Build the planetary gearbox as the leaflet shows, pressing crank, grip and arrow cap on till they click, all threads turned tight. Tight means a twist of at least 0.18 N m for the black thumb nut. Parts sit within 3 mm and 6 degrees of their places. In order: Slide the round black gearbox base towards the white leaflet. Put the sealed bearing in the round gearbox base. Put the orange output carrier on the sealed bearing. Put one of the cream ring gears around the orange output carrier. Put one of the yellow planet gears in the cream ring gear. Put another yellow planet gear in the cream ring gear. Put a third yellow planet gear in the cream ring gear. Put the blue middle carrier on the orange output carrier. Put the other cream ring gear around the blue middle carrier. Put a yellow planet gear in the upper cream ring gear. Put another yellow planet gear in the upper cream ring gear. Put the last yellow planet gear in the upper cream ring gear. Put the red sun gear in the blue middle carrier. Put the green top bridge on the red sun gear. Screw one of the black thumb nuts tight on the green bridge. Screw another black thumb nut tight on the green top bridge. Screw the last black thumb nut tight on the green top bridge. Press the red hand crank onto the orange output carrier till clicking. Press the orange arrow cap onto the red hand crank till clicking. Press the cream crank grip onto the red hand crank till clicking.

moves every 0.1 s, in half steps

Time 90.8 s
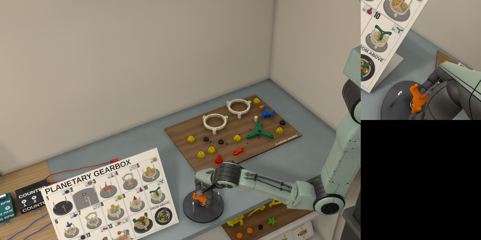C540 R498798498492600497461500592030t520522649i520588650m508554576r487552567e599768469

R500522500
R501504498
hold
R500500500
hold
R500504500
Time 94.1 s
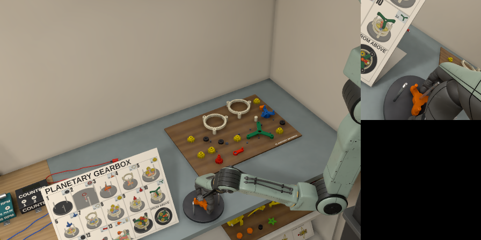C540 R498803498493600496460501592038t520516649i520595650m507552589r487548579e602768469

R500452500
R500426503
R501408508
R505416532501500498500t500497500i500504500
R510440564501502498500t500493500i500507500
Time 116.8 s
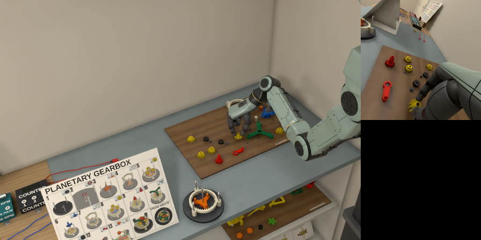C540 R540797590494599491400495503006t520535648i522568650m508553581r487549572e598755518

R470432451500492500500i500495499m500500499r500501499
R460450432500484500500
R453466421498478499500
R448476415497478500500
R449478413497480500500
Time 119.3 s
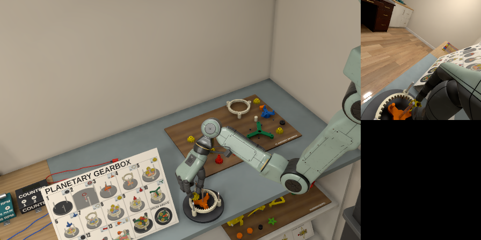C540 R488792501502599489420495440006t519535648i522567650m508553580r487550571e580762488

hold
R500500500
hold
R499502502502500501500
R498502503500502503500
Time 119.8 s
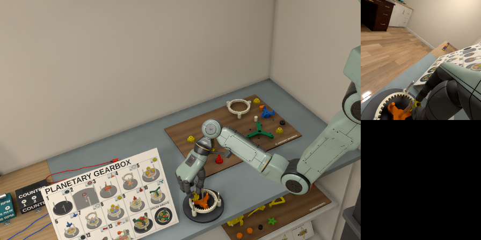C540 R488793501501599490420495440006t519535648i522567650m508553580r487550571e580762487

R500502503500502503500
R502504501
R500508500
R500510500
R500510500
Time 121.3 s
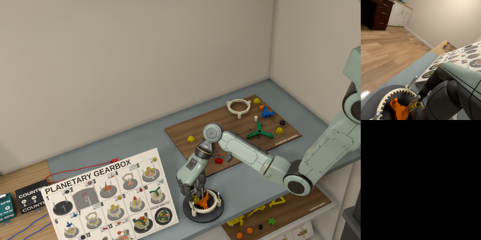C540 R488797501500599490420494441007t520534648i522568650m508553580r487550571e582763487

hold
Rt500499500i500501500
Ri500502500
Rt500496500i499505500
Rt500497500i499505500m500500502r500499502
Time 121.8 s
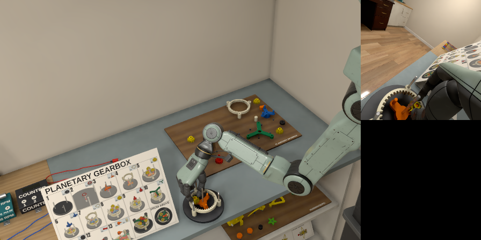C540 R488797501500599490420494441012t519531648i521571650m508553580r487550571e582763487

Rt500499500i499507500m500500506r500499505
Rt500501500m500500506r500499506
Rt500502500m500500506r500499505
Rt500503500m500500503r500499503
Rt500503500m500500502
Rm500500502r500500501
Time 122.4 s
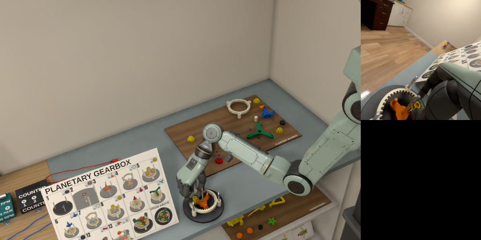C540 R488797501500599490420494441013t519533648i521577650m508553588r487548579e582763487

R500482500
R500452500
R503430518500504500500t500499500i500502500
R508426550500512500500
R513450580498522499500
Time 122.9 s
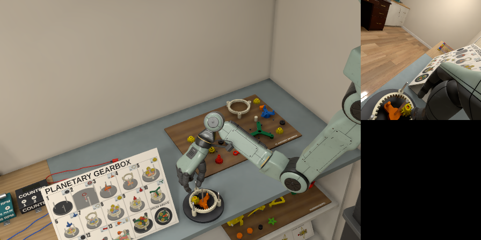C540 R489784506499600490417494444013t519534648i521579650m508553590r487548579e579761490

R517490603498532499500
R517518616498536499500
R519526617501536498500
R519528617503536500500
R517528619503536500500
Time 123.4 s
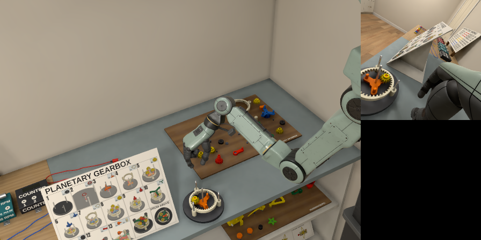C540 R494787537497599490404494474014t519533648i521579650m508553590r487548579e581759499

R517528619501538498500
R518528615501544498500
R517530601503538500500
R512532574503520500500
R507526546
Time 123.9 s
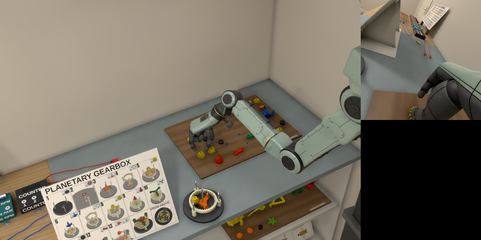C540 R498795565495599490400495505014t519533648i521579650m508553590r487548579e583757507

R502512520
hold
hold
R498500499502500501500
hold
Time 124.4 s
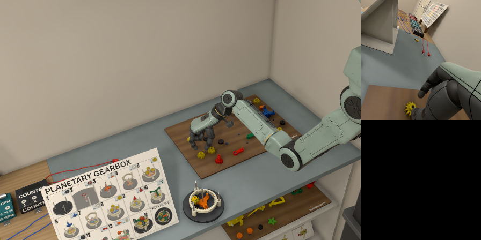C540 R498796568494599492400495505014t519533648i521579650m508553590r487548579e582756508

R500510500
R498524499500498500500
R497532498500496500500
R498534499
R500526500
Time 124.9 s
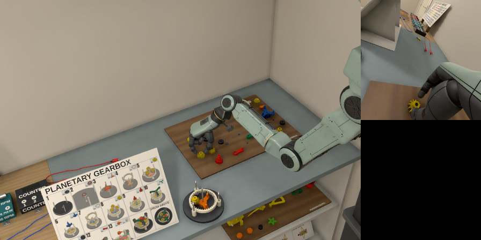C540 R498802568494599492400495504014t519533648i521579650m508553590r487548579e582756508

hold
hold
Rt500501500i500498500
R500500500t500504500i500495500
hold
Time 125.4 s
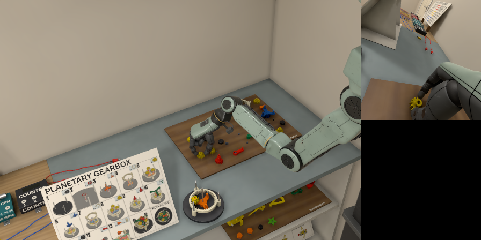C540 R498804568494599492400495504011t520535648i521577650m508553590r487548579e583756508

Rt500504500i500495500
Rt500499500i501495500
Ri501494500
Rt500501500i500498500
Rt500505499i500496498m500500499r500500499
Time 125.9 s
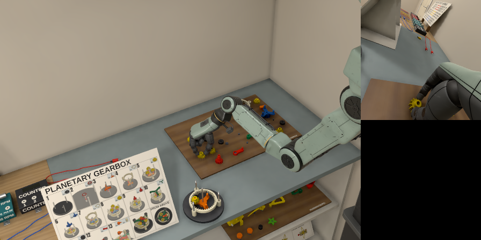C540 R498804568494599492400495504008t519535649i521571651m508553590r487548579e583756508

Rt501507499i501496498m500499496r500500497
Rt501507499i501495499r500500496
Ri501495499m500500496
Rm500500496r500500497
Rt500504499m500500496r500500497
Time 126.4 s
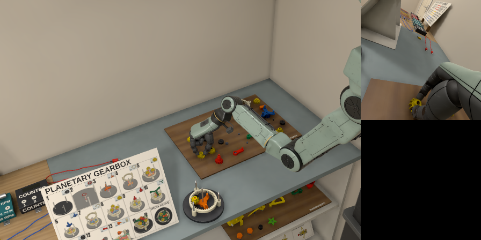C540 R498804568494599492400495504005t520538649i522571650m508552584r487548575e583756508

R500498500
R501472496m500501497r500501498
R501446486500502500500
R503442464500516500500
R505452443500530500500
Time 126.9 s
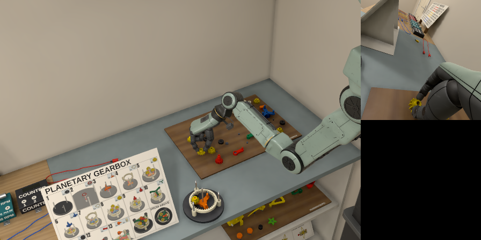C540 R498795564494600492401495509005t519538649i522571650m508553580r487549572e584758505

R504470424502542501500
R504488411500550503500
R505496407499552502500
R506498410499550502500
R506498413499548502500
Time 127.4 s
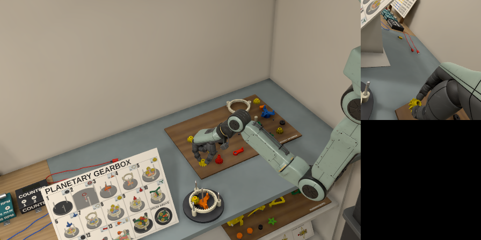C540 R500790541490599496415493552005t519538649i522571650m508553580r487549572e596767481

R505498417500546500500
R504498418500544500500
R503500420499544502500
R503500428499548502500
R504500437500552500500
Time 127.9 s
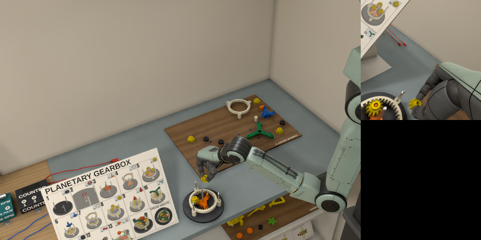C540 R501790519488599502446492584005t519538649i522571650m508553580r487549572e604769471

R503506441498540499500
R501516444498520499500
R501516460
R501508483
hold
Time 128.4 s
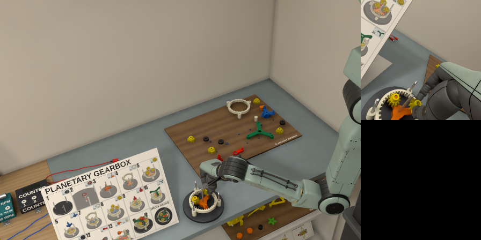C540 R502792507488599504463492592005t519538649i522571650m508553580r487549572e604769469

hold
hold
R500502500t501505499i500495499r500501499
R502502501496500502500
R500504503493500502500
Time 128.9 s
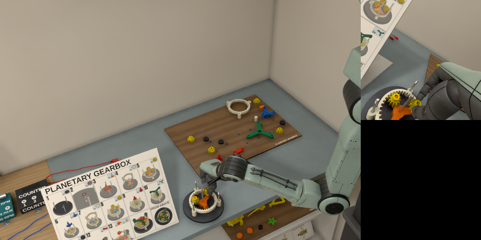C540 R502792507488599503463493593005t520538649i521570650m508553580r487550571e604769469

R500504503
R502506501
R500508500
R500510500
R500510500
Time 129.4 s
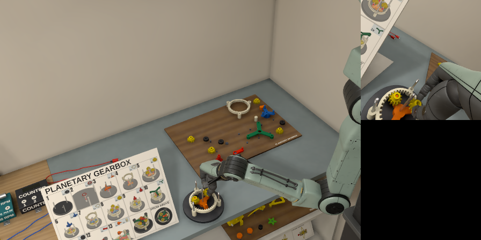C540 R502794507488599501463495593005t520538649i521570650m508553580r487550571e605769469

R500510500
R498510499
R498512499
R500512500
hold
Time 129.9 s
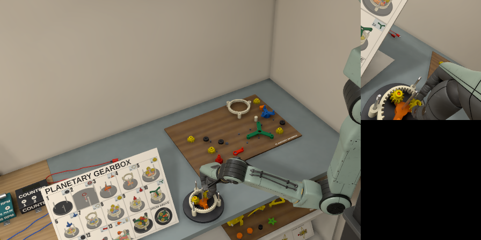C540 R501798507488599501463495593005t520538649i521570650m508553580r487550571e605769469

hold
hold
Rt500503499i500497499
Rt499500500i500499500
Rt500499500i500501500
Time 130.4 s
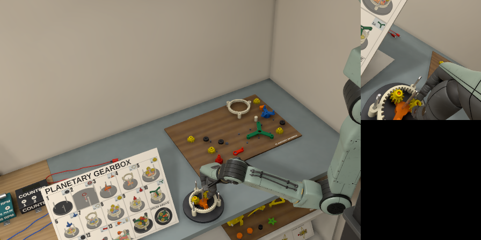C540 R502798507488599501463495593006t520537649i521570650m508553580r487550571e605769469

Ri500501500
Rt500499500i500501500
Rt500499500i499502500
Rt500495500i499505500
Rt500496500i499506500m500500503r500499504
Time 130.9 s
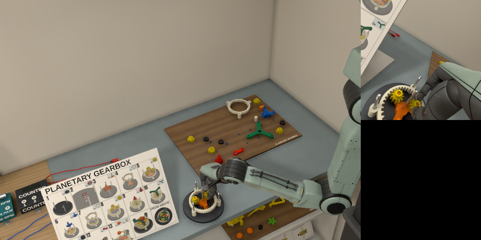C540 R502798507487599501463495593010t519535649i521573651m508553580r487550571e605769469

Rt500499500r500499506
Rt500502500r500499506
Rm500500503r500499504
Rr500499503
Rm499500503
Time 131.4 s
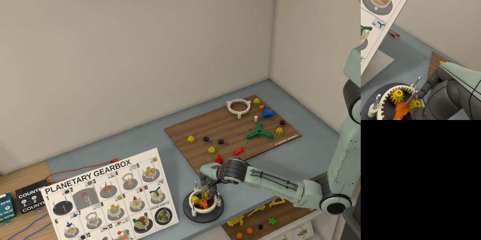C540 R502798507488599501463495593012t520534649i520578651m508553585r487548579e605769469

Rm499500503
R501486508t500499500i500501500
R497460526m500500503
R491456547507488495500
R485474570517466488500t500499500m500500502
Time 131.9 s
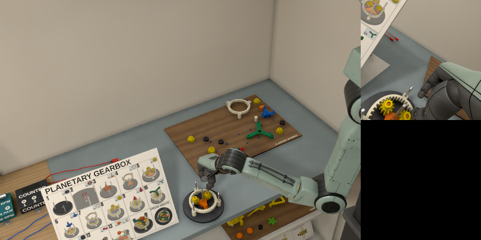C540 R500791515490599504456492589014t519534649i520579651m508553589r487548579e602768470

R483494589524454486500
R483502602526452487500
R482506606526454487500
R482506606524456489500
R482506606524456489500
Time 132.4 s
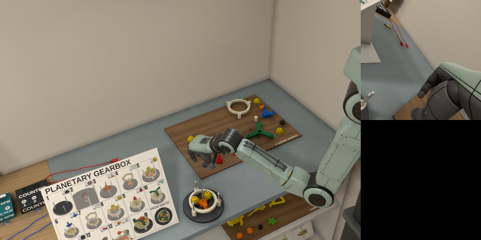C540 R495791544497597523420484558014t519533649i520579651m508553590r487548579e596767477

R483506604523456488500
R484508600523458488500
R485508598523458490500
R487508597522458489500
R486506594522460489500
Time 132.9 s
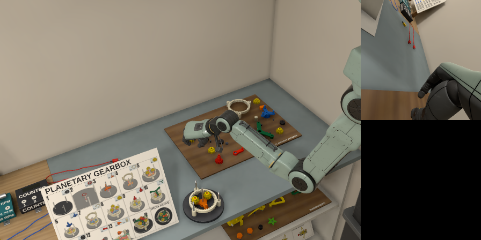C540 R491793572496591542403487518014t519533649i520579651m508553590r487548579e587764490

R487506584522458489500
R490508574523456488500
R490510567519464489500
R491518562511480496500
R494518546
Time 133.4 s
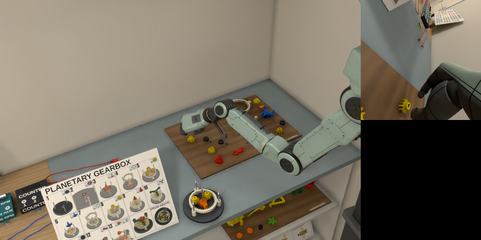C540 R488796592489584553401494487014t519533649i520579651m508553590r487548579e580757505

R498510519500498500500
R500500503
hold
hold
hold
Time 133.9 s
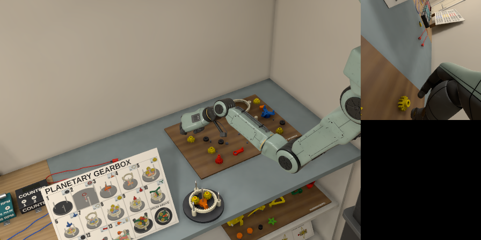C540 R487797593488584553401494487014t519533649i520579651m508553590r487548579e579756507

R500504500500492500500
R503506500501484498500
R504508501503478500500
R504510501502476501500
R504514501500480500500
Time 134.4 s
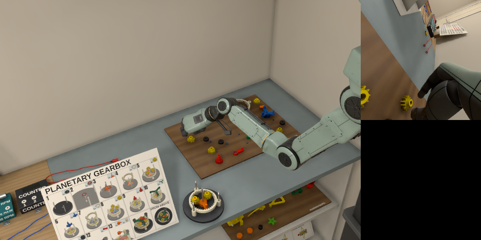C540 R488799594479583551405495470014t519533649i520579651m508553590r487548579e580755509

R502518501500488500500
R500524500498494499500
R500526500
R500516500500500500500
hold
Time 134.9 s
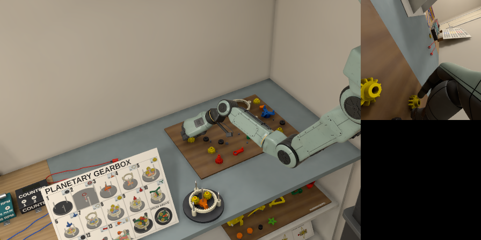C540 R488804593478584550406495466014t519533649i520579651m508553590r487548579e580754511

hold
Rt500503500i500496500
Rt500506500i501493500
Ri501492500
Rt500502499i500496499
Rt501506499i501492498m500500497r500500498
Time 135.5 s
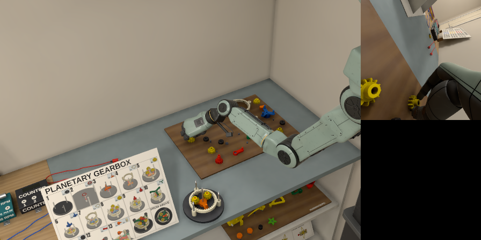C540 R488804593477584550406495466007t519537649i521573651m508553590r487548579e580754511

Rt501507499i501493498m500500496r500500496
Rt501506499
Ri501495499m500500496r500500496
Rt501505499m500500496
Rm500500496r500501497
